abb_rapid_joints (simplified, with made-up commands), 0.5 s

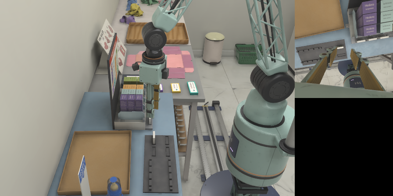R joints -7 17 132 -2 32 -154, 541 55 167, 0 -2 -100, -30 -95 2, 56. Torso joints 63. Camera 556 1067 914, 1 -83 -56, -100 -1 0
MoveAbsJ [-6.9,17.0,131.7,-2.0,31.5,-153.7], v10, fine, tool0;
g_MoveTo 56.0;
Set_torso [62.9];

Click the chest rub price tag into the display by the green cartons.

MoveAbsJ [-9.1,24.1,135.1,-0.5,20.8,-169.3], v200, fine, tool0;
